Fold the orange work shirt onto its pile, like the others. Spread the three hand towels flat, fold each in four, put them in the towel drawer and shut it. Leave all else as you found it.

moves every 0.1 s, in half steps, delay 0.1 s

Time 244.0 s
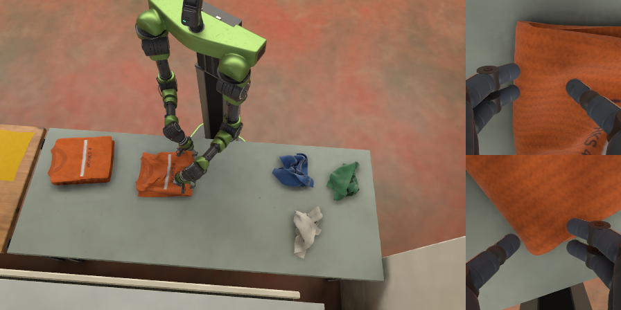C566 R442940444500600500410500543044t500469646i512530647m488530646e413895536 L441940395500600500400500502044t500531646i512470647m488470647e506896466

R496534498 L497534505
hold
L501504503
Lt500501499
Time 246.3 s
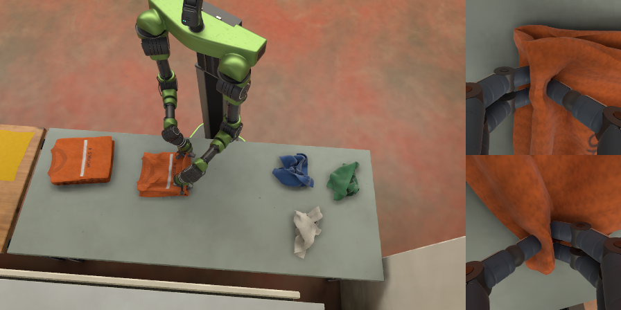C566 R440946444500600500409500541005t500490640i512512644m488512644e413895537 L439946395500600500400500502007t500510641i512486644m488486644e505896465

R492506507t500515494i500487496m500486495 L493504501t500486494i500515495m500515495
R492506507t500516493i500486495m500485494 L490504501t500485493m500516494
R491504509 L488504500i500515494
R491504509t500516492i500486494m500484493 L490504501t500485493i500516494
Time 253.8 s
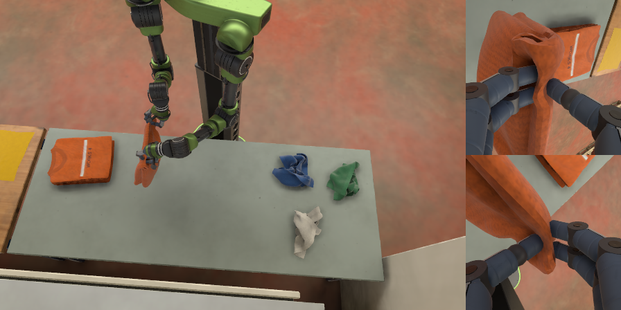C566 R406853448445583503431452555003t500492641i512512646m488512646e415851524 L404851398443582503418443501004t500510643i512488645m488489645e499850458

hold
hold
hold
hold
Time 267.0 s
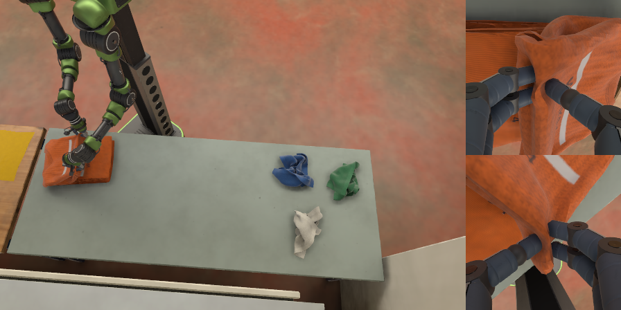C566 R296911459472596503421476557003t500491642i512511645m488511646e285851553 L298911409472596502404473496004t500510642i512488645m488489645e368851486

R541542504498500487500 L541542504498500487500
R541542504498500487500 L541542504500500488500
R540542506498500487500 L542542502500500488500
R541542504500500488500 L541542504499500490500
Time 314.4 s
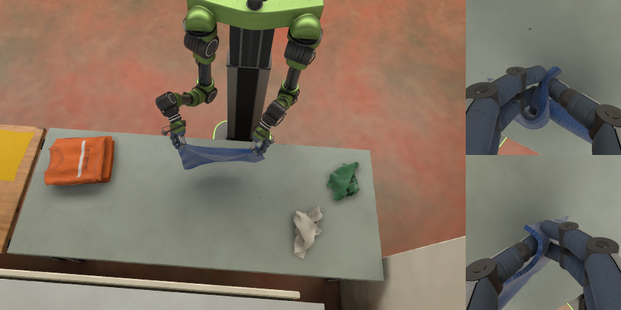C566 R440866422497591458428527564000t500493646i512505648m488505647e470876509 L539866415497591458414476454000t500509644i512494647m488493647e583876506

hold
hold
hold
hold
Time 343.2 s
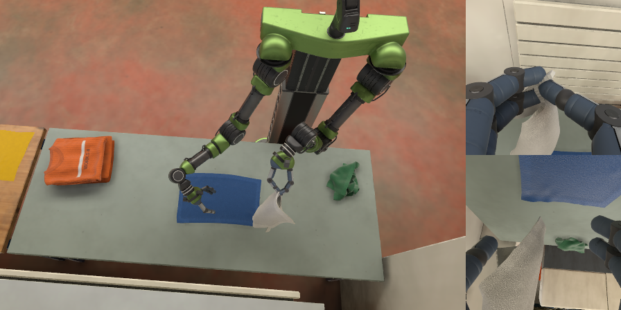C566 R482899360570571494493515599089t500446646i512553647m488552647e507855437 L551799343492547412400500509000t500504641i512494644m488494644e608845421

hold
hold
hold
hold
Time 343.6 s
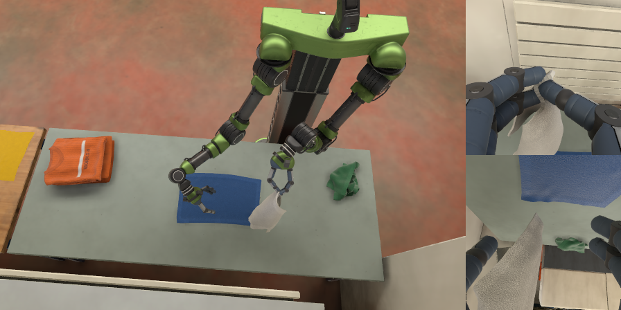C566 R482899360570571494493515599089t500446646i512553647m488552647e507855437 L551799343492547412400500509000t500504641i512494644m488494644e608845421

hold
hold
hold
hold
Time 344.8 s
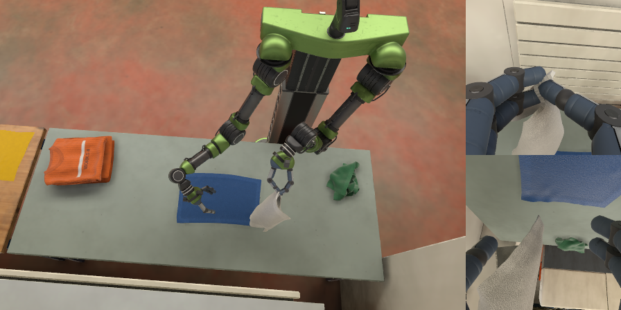C566 R482899360570571494493515599089t500446646i512553647m488552647e507855437 L551799343492547412400500509000t500504641i512494644m488494644e608845421

hold
hold
hold
hold
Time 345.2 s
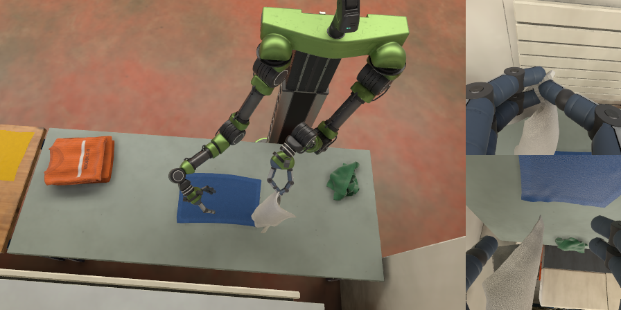C566 R482899360570571494493515599089t500446646i512553647m488552647e507855437 L551799343492547412400500509000t500504641i512494644m488494644e608845421

hold
hold
hold
hold
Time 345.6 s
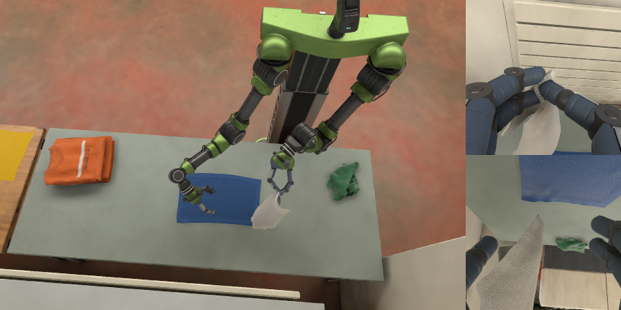C566 R482899360570571494493515599089t500446646i512553647m488552647e507855437 L551799343492547412400500509000t500504641i512494644m488494644e608845421

hold
hold
hold
hold
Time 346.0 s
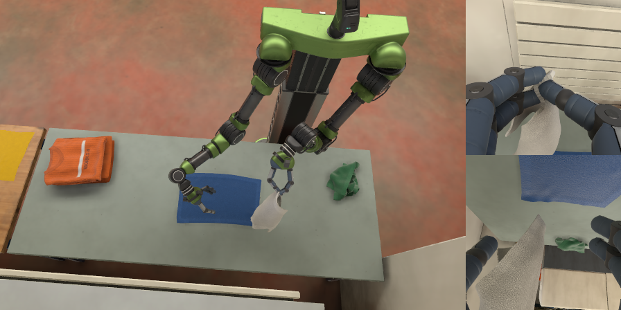C566 R482899360570571494493515599089t500446646i512553647m488552647e507855437 L551799343492547412400500509000t500504641i512494644m488494644e608845421

hold
hold
hold
hold
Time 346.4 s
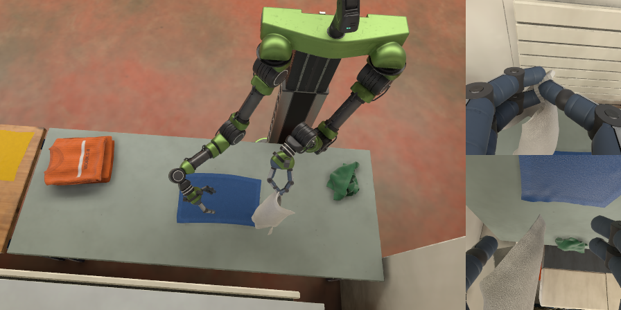C566 R482899360570571494493515599089t500446646i512553647m488552647e507855437 L551799343492547412400500509000t500504641i512494644m488494644e608845421

hold
hold
hold
hold
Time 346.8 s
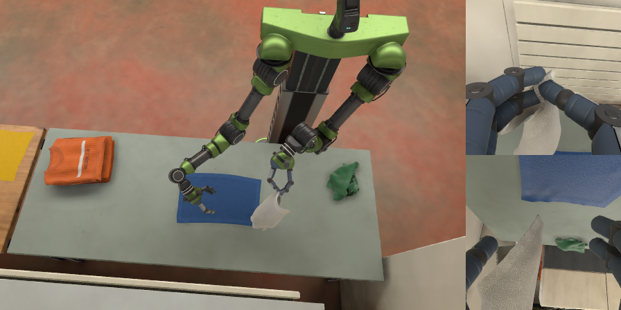C566 R482899360570571494493515599089t500446646i512553647m488552647e507855437 L551799343492547412400500509000t500504641i512494644m488494644e608845421

hold
hold
hold
hold
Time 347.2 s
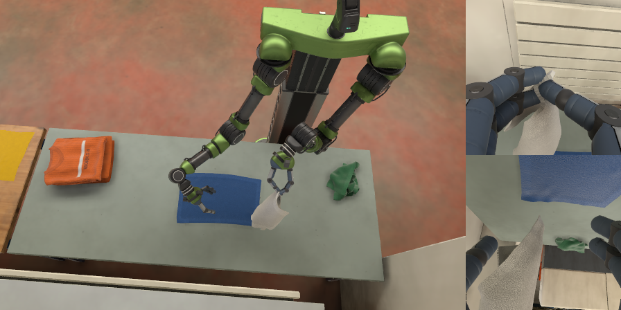C566 R482899360570571494493515599089t500446646i512553647m488552647e507855437 L551799343492547412400500509000t500504641i512494644m488494644e608845421

hold
hold
hold
hold
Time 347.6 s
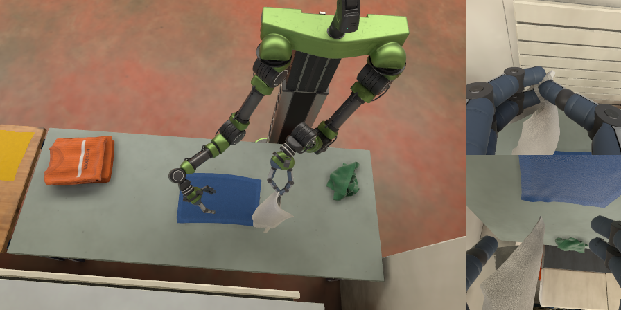C566 R482899360570571494493515599089t500446646i512553647m488552647e507855437 L551799343492547412400500509000t500504641i512494644m488494644e608845421

hold
hold
hold
hold
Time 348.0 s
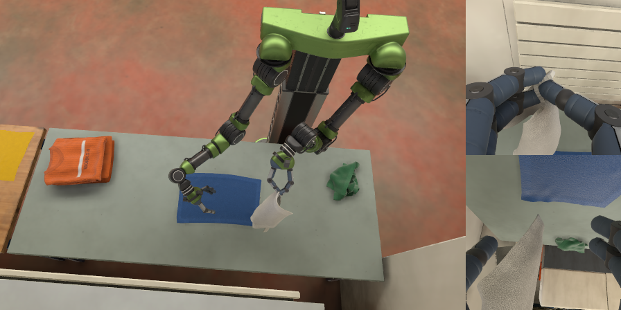C566 R482899360570571494493515599089t500446646i512553647m488552647e507855437 L551799343492547412400500509000t500504641i512494644m488494644e608845421

hold
hold
hold
R508498502499500497500t500501500i500499500 L503498506500504500500
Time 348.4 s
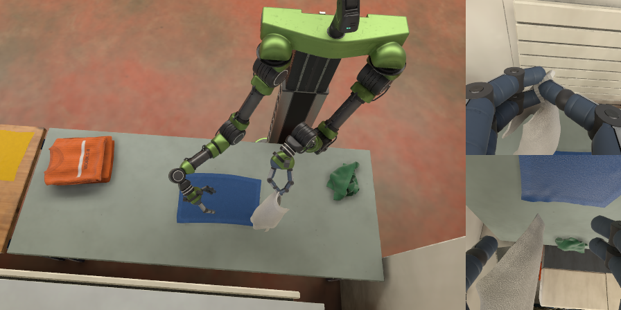C566 R482899360570571494493515599089t500446646i512553647m488552647e507855437 L551799343492547412400500509000t500504641i512494644m488494644e608845421

R513498500499502493500t500504500i500497500m500498500 L500498512500508500500
R519500499501502489500t500502500i500498500 L499498518500514500500
R524500497500502487500t500507500i500495500m500495500 L498498524500520500500
R527500497501500485500t500502500i500497500m500498500 L497498526500524500500
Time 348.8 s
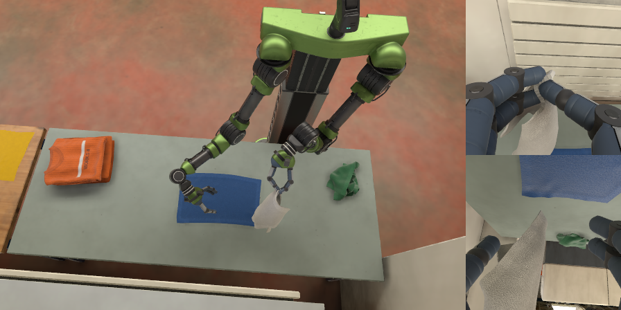C566 R484899360574567494495515599084t500449646i512550647m488550647e507855437 L550799345486547413401500516000t500504641i512494644m488494644e609846421

R530500496501502485500t500506500i500495500m500496500 L496498528500524500500
R530500496501502485500t500515499i500488500m500489500 L496500528500524500500
R529500497500502484500t500503500i500497500m500496500 L497498526500524500500
R529502497500502484500t500506500i500495500m500495500 L496498528500526500500
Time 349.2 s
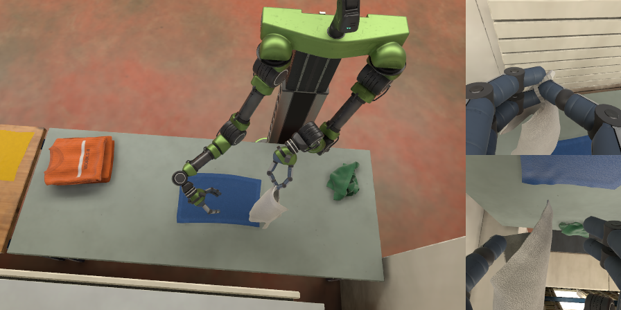C566 R489899358580559494497514599065t500460645i512542647m488543647e508855436 L549799349473547416405501531000t500504641i512494644m488494644e612848420

R529502497500502484500t500496500i500501500m500500499 L496498528500526500500
R529502497501502485500 L497498526502524501500
R529500497502502483500t500499500i500499500m500498500 L497498526502524501500
R530500496502502483500 L497500526500524500500
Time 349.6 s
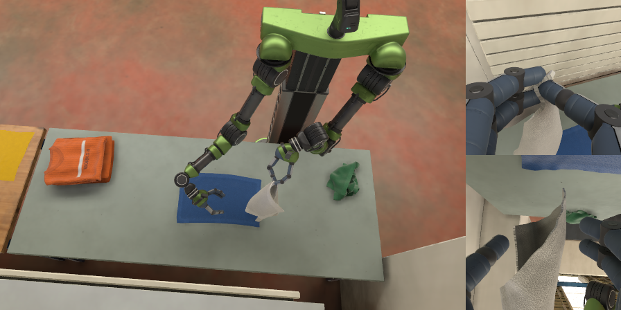C566 R494900358586551493500514599068t500457645i512542647m488542646e509856436 L547799354460547421411500545000t500504640i512494644m488494644e614848419

R530500496500500484500t500503500i500497500m500497500 L497498526499526502500
R529502497500500484500t500506500i500495500m500496500 L497498526500526500500
R527500497500502484500t500503500i500497500m500497500 L497498526500524500500
R524500497500502487500t500507499i500495499m500495499 L498498524500520500500
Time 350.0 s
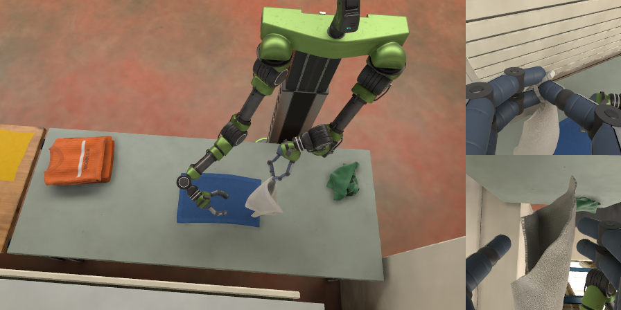C566 R499900356591541493502514599060t500461646i512538647m488539647e509855435 L546799358448547428419500559000t500504640i512494644m488494644e616849418

R519500499500502491500t500499500i500499500m500499500 L499498518500516500500
Rt500499500 L500498512
R506498501501500498500i500501500
Ri500501500
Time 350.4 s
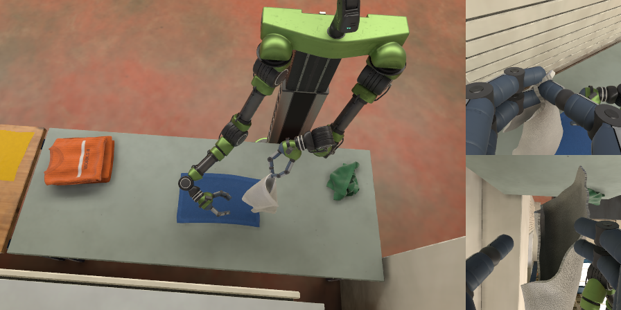C566 R501900356592538492503513599059t500462645i512537647m488537646e510856435 L545799361444547432423500564000t500504640i512494644m488494644e617849417

R504498502
hold
hold
hold
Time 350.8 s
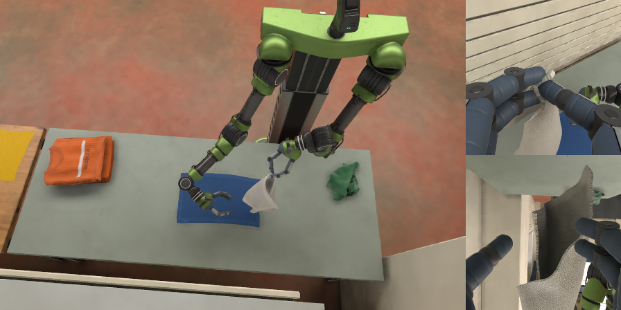C566 R501900356592538493503513599059t500461645i512538647m488538647e510856435 L545799361444547432423500564000t500504640i512494644m488494644e617849417

R504496502
R506496501 L505498503
hold
R504498502
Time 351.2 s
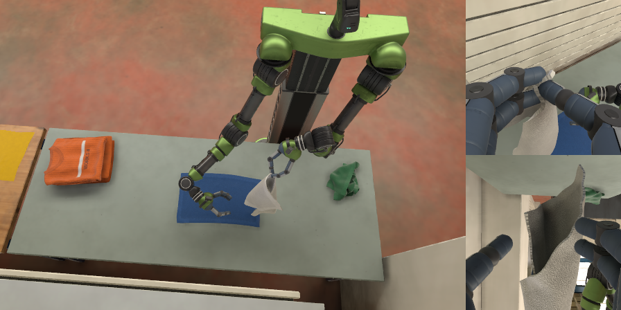C566 R502900356592538493503513599059t500461645i512538647m488538647e510856435 L545799361444547432423500564000t500504640i512494644m488494644e617849417

hold
hold
hold
hold
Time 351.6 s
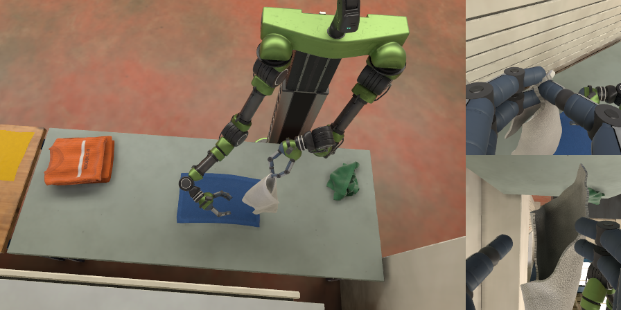C566 R502900356592538493503513599059t500461645i512538647m488538647e510856435 L546799361444547432423500564000t500504640i512494644m488494644e617849417

hold
hold
hold
hold
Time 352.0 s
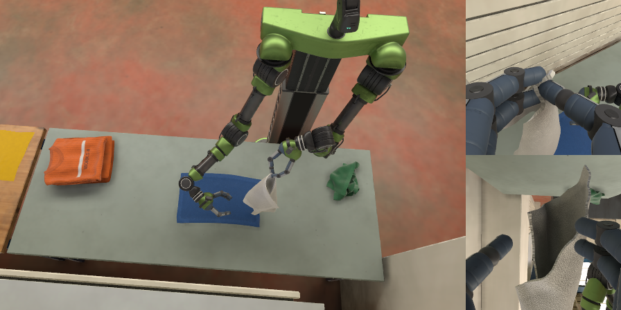C566 R502900356592538493503513599059t500461645i512538647m488538647e510856435 L546799361444547432423500564000t500504640i512494644m488494644e617849417

hold
hold
hold
hold
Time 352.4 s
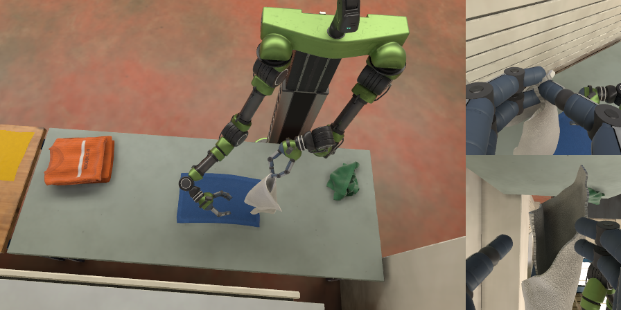C566 R502900356592538493503513599059t500461645i512538647m488538647e510856435 L546799361444547432423500564000t500504640i512494644m488494644e617849417

hold
hold
hold
hold
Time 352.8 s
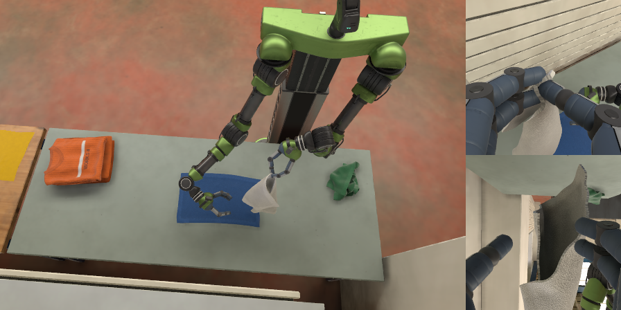C566 R502900356592538493503513599059t500461645i512538647m488538647e510856435 L546799361444547432423500564000t500504640i512494644m488494644e617849417

hold
hold
hold
hold
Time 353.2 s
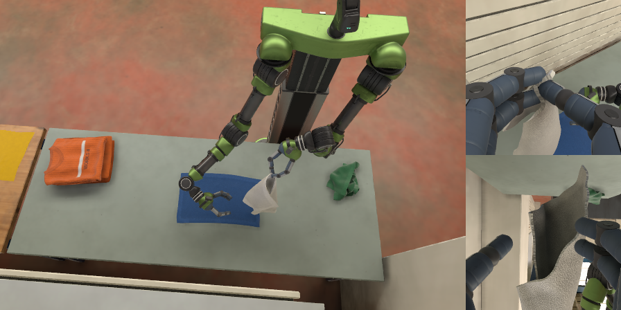C566 R502900356592538493503513599059t500461645i512538647m488538647e510856435 L546799361444547432423500564000t500504640i512494644m488494644e617849417

hold
hold
hold
hold
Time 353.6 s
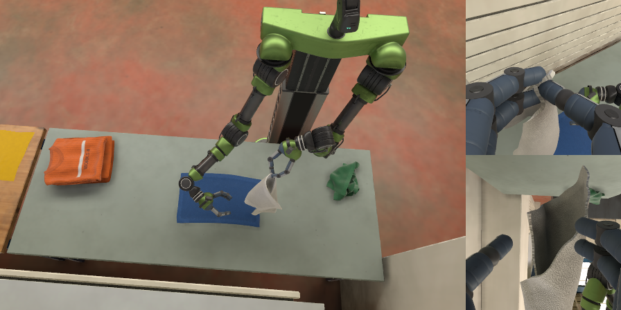C566 R502900356592538493503513599059t500461645i512538647m488538647e510856435 L546799361444547432423500564000t500504640i512494644m488494644e617849417

hold
hold
hold
hold
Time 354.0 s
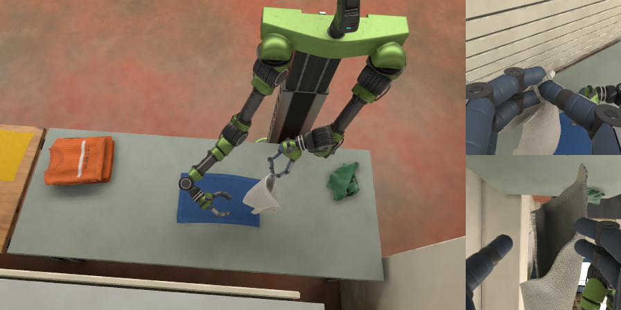C566 R502900356592538493503513599059t500461645i512538647m488538647e510856435 L546799361444547432423500564000t500504640i512494644m488494644e617849417

hold
hold
hold
hold
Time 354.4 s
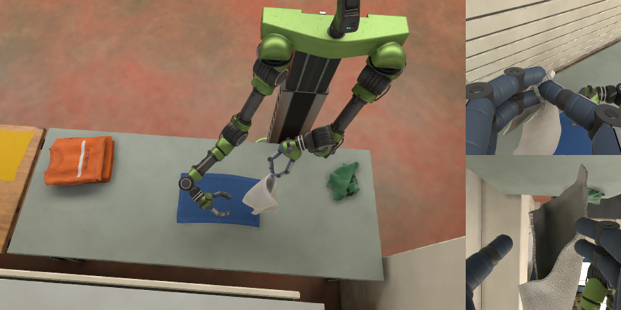C566 R502900356592538493503513599059t500461645i512538647m488538647e510856435 L546799361444547432423500564000t500504640i512494644m488494644e617849417

hold
hold
hold
hold
